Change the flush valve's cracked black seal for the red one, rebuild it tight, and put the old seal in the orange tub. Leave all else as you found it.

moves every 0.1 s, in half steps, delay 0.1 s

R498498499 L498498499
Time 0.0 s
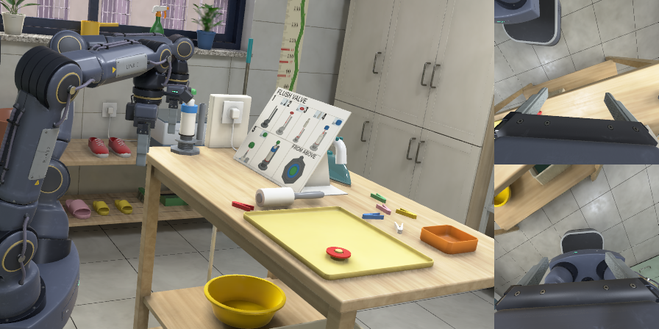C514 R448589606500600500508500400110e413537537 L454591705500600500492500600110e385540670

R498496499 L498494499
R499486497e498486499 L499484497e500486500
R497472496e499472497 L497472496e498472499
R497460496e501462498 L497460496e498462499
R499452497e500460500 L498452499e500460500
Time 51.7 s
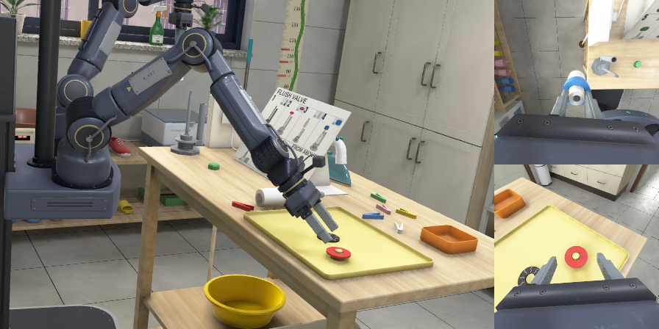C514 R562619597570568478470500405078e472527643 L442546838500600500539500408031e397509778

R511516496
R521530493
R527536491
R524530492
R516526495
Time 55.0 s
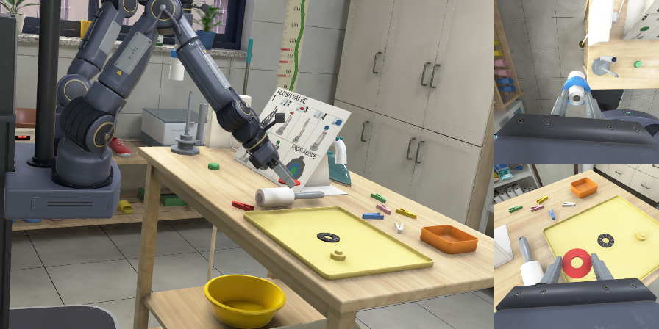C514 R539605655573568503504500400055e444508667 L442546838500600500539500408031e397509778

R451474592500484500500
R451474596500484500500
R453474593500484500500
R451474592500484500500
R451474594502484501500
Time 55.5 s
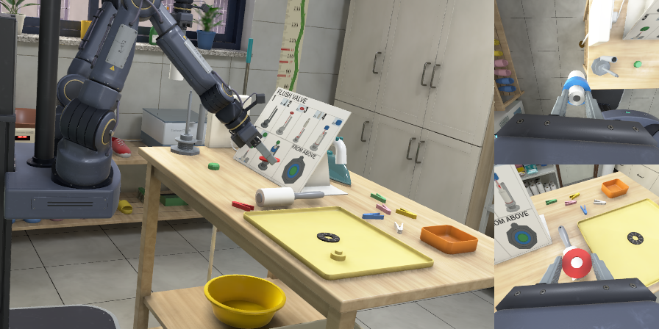C514 R526598681572568514519500402056e428503669 L442546838500600500539500408031e397509778

R451474594502484501500
R451472594500484500500
R451474592500484500500e483492485
R451474592500484500500e491494482
R452474590500484500500e494496490
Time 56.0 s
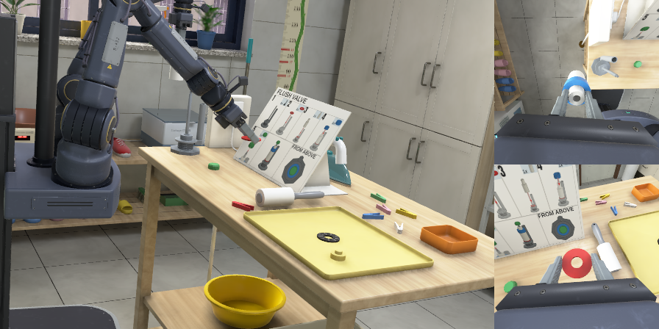C514 R513591708569568525534500406055e419500666 L442546838500600500539500408031e397509778

R451474594502484501500
R451472592502484501500
R450474591500484500500
R451474589500484500500
R451472594500482500500
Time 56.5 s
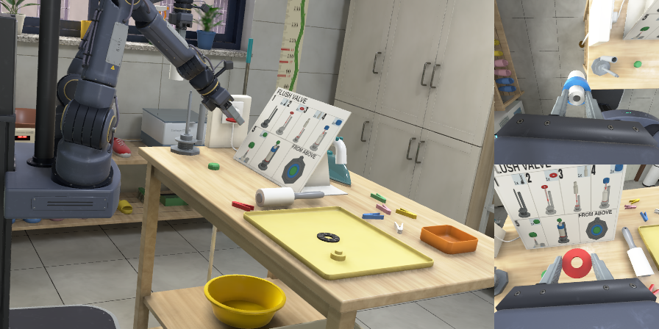C514 R500584734564568534547500412056e418499666 L442546838500600500539500408031e397509778

R452474590502482501500
R449472593503484499500
R450474591501484498500
R448474595500482500500
R451476594500482500500
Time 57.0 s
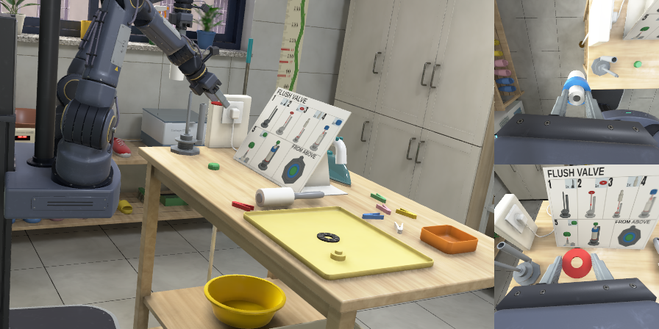C514 R486577760558568544560500420056e418501672 L442546838500600500539500408031e397509778

R449480593502480501500
R449486593502476501500
R449490593501474498500
R447496596501470498500
R445500596502468501500
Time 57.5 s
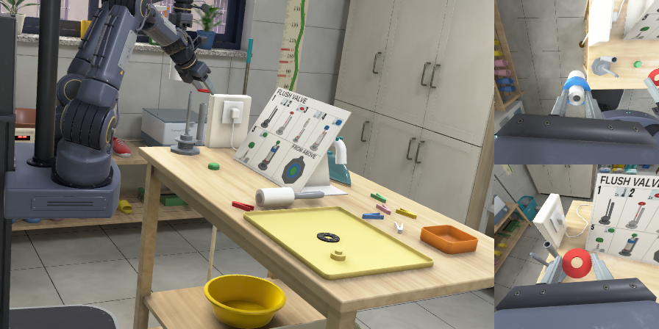C514 R472573786548569555575499434056e422507683 L442546838500600500539500408031e397509777

R450502587502470501500
R460502565502476501500
R475500541503484499500
R487498521503490499500
R490498511
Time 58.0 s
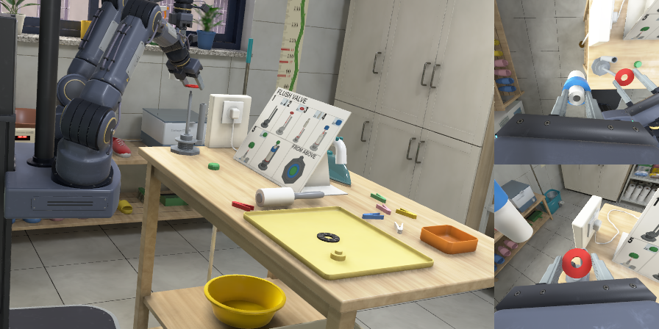C514 R461574807534568565589500454056e428515694 L442546838500600500539500408031e397509777

R496500504500498500500
R497498501
hold
hold
hold
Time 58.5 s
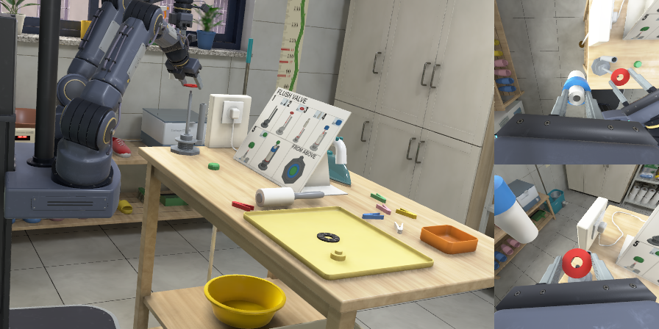C514 R460574810532568566590500456056e428516695 L442546838500600500539500408031e397509777

hold
R497498496
R498498495
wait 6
R497518496
R496542494
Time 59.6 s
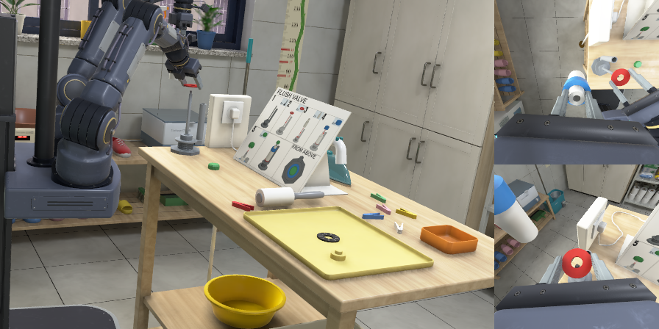C514 R460574809532568566590500456056e428516695 L442546838500600500539500408031e397509777

R498562495
R497574496
R498590499
R498596499
R499600497
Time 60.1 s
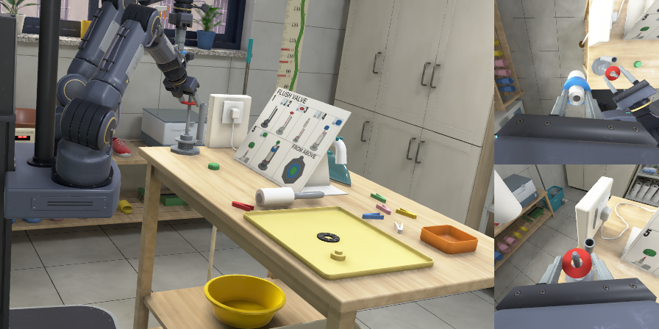C514 R459592809532568566590500456056e426519700 L442546838500600500539500408031e397509777

R497594496
R499568497
R499546497
R499532497
R499522497500500500537
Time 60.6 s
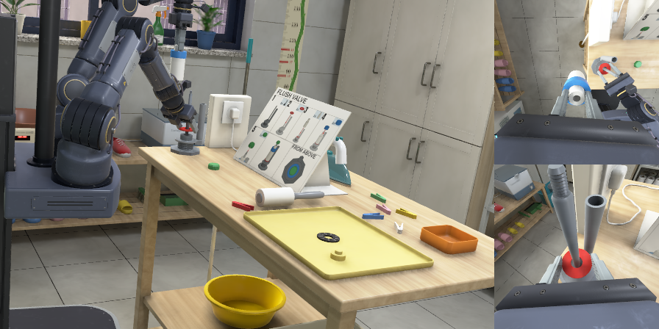C514 R459614809532568566590500456056e421528710 L442546838500600500539500408031e397509777

R499512497
hold
hold
hold
hold
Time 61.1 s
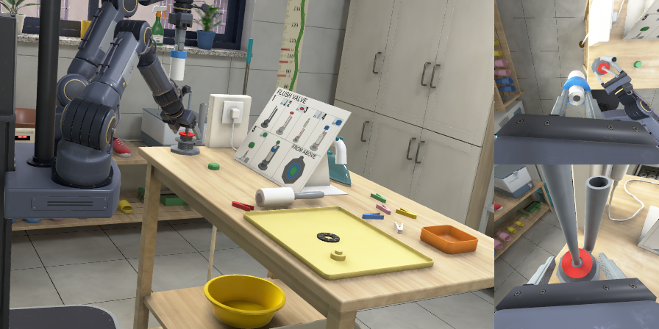C514 R459617809532568566590500456091e420529711 L442546838500600500539500408031e397509777

hold
hold
R499514497509500496500 L509498478500510500500
R499528497518500491500 L520500456500520500500
R498530499521500490500 L528498440500526500500
R500520500521500490476 L531498433500530500500
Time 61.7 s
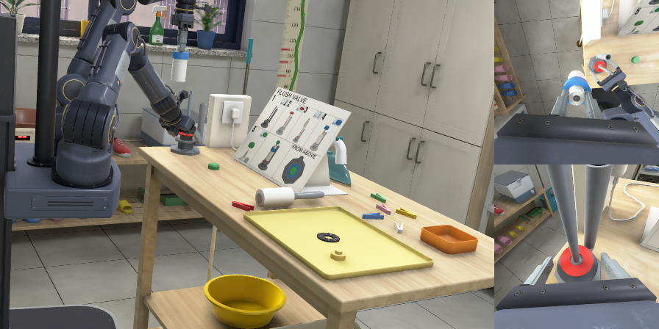C514 R459621809534561571590500456093e412533715 L445547832500600500530500405031e396507775

R501510498513500493500 L535500430500532500500
L534500432501532498500
L535500430500532500500
L532500431500530500500
L523498449500524500500
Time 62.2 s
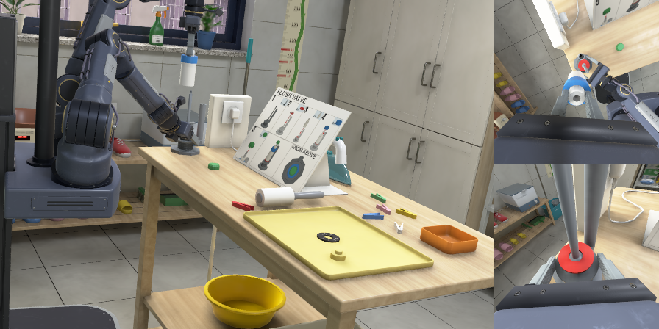C514 R460623809537555575590500456080e399541719 L455547814500600500500500400031e392504769

L515498465498516499500
L508498479498508499500
L505498487500506500500
L502498492
hold
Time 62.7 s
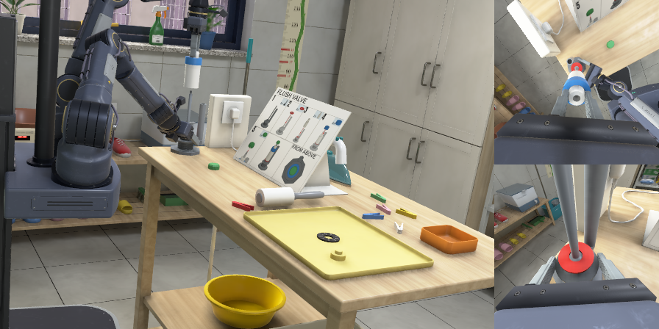C514 R460623809537555575590500456080e399541719 L458547807500600500488500401031e392503767

hold
L497498496
hold
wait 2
L500514496
L500532496e492502507
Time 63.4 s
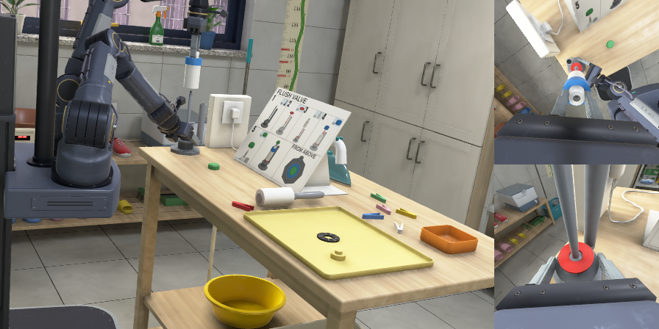C514 R460623809537555575590500456080e399541719 L458547807500600500488500401031e392503767

L499544497
L499552497
L500574496
L499594497
L499602497
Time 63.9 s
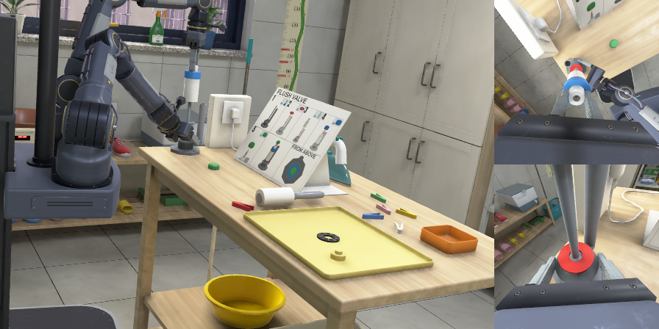C514 R460623809537555575590500456080e399541719 L458562807500600500488500401031e390503769

L499596497
L497576496
L497556496
L499536497
L499522497500500500517
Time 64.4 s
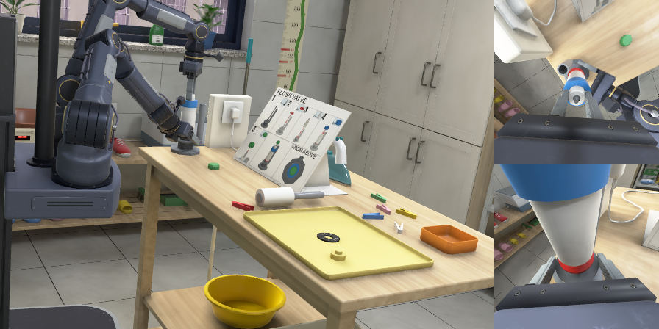C514 R460623809537555575590500456080e399541719 L458586807500600500488500401031e393504770

L499512497
hold
hold
hold
hold
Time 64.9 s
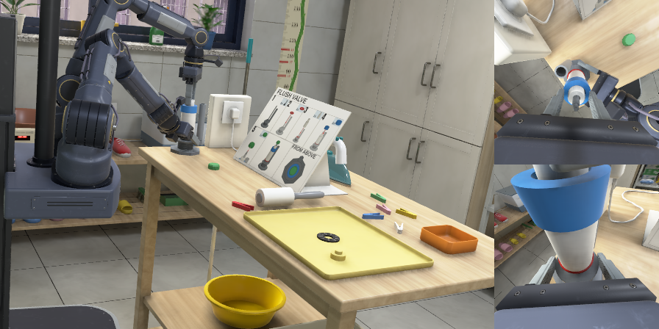C514 R460623809537555575590500456080e399541719 L458589807500600500488500401048e394505770

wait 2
L499472497
L499442497500500500508
L504422488500504500500
L513418475500510500500
L531442448500518500500
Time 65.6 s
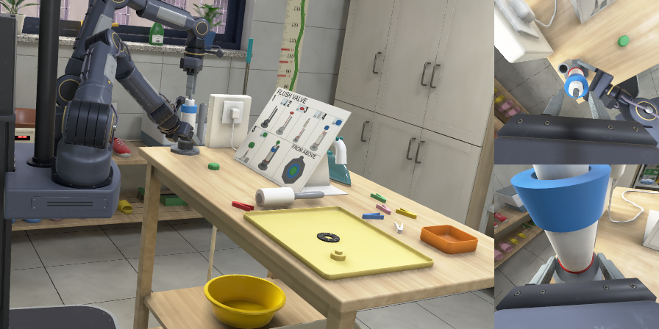C514 R460623809537555575590500456080e399541719 L459579806500600500487500401048e392504769

L546478422500528500500
L554496411500532500500
L554504411500532500500
L552518414500530500500
L548534417500528500500
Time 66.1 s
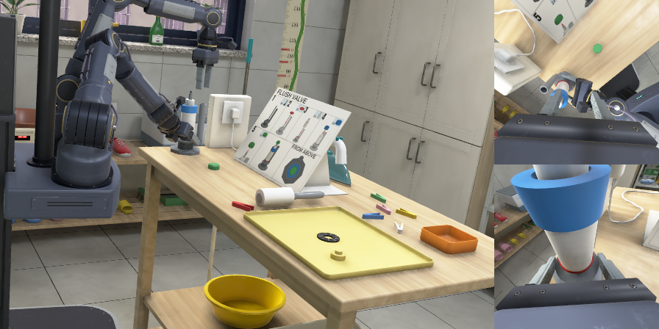C514 R460623809537555575590500456080e399541719 L471572787500600500463500407056e396504765

L541554427500522500500
L535570439501516498500
L526584457501508498500
L519592467
L514598471
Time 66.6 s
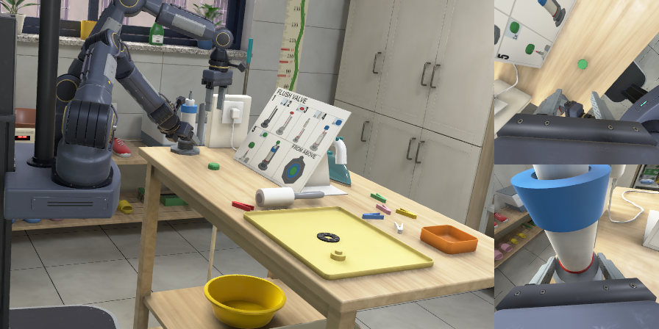C514 R460623809537555575590500456080e399541719 L482588770500600500447500415056e408507761

L513596475
L512596477
L511592479e547532504
L509570482e536528513
L505542489e521520515
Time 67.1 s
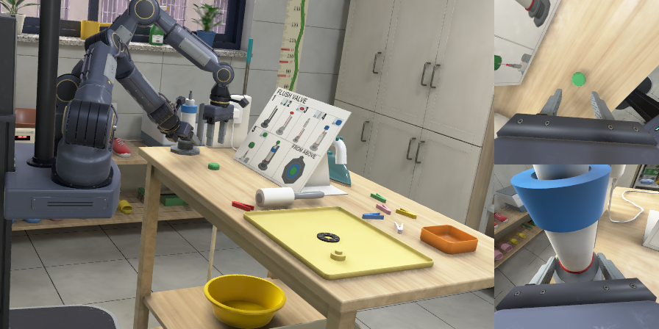C514 R460623809537555575590500456080e399541719 L486615763500600500447500415056e420514759

L502522492e511514514
L501512494e507510513
hold
L501500498
hold
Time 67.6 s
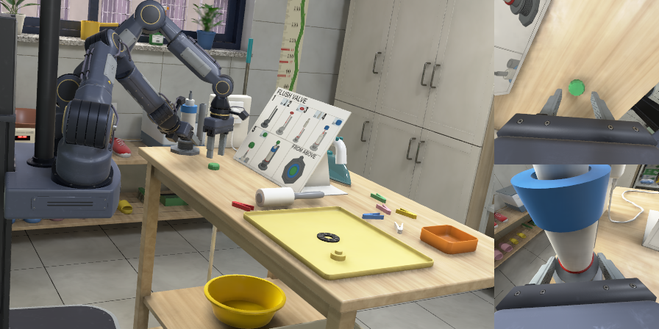C514 R460623809537555575590500456080e399541719 L487622762500600500447500415056e424517762

hold
hold
L496514498
L496530498e512516511
L496538498e516522522
L498534499e513520522
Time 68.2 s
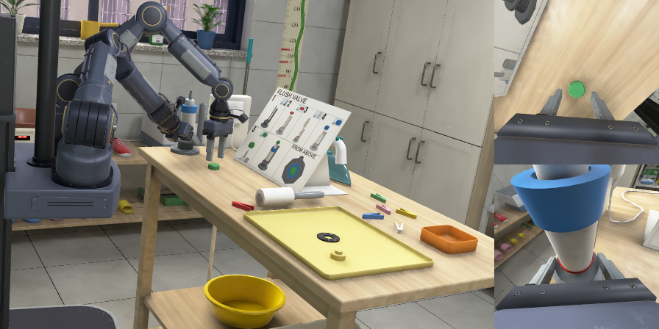C514 R460623809537555575590500456080e399541719 L487626762500600500447500415056e425519763

L499524497
L499516497
L499508497
hold
hold
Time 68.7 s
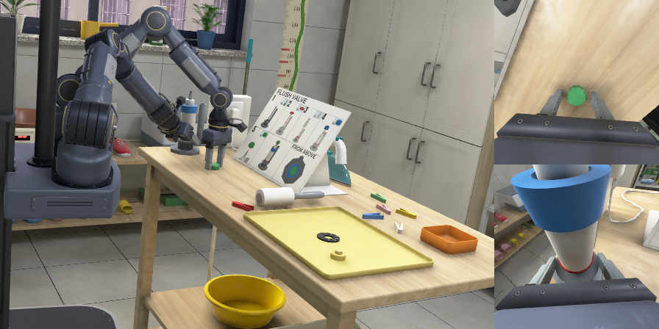C514 R460623809537555575590500456080e399541719 L487632762500600500447500415056e428522766

L499498497500500500470
hold
hold
hold
hold
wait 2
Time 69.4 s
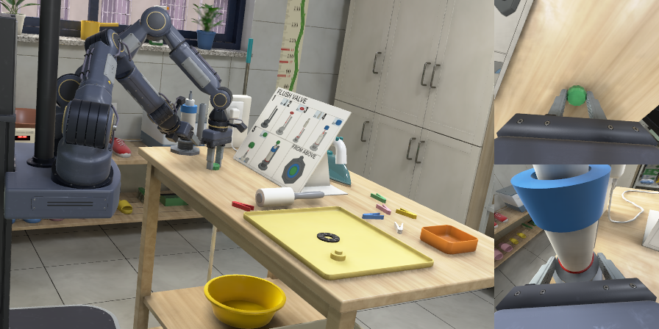C514 R460623809537555575590500456080e399541719 L487632762500600500447500415037e428522766

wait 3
L500470500
L498438499
L495412502
L491400509
L485392517
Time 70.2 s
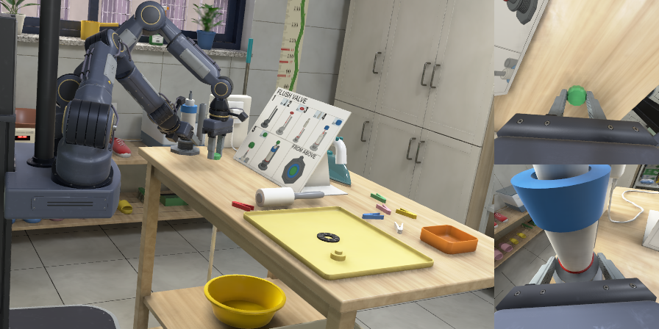C514 R460623809537555575590500456080e399541719 L486621762500600500447500415037e422517766

L481394520
L479394523e447474512
L476396526
L470404534500492500500
L463412542500484500500
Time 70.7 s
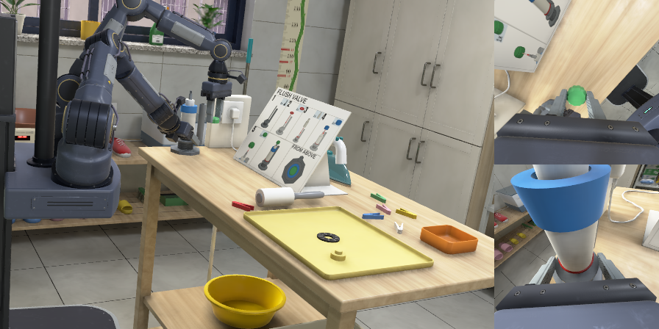C514 R460623809537555575590500456080e399541719 L481592768501600500447500415037e407508767

L454428555499476502500
L448444563499468502500
L445466564502462501500
L450482560502462501500
L450492560500462500500
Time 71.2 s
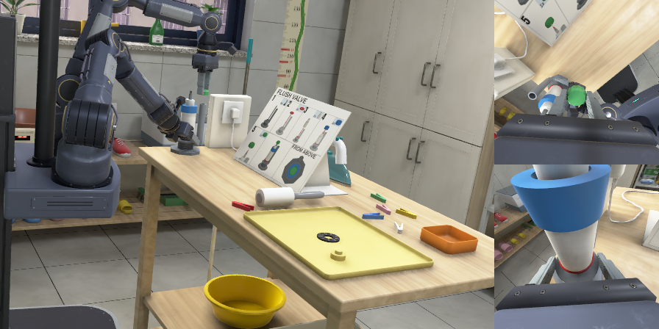C514 R460623809537555575590500456080e399541719 L469575784501600500470500405037e393504769

L452500556500464500500
L452502554502464501500
L455504554502464501500
L462502544500470500500
L473500531500478500500
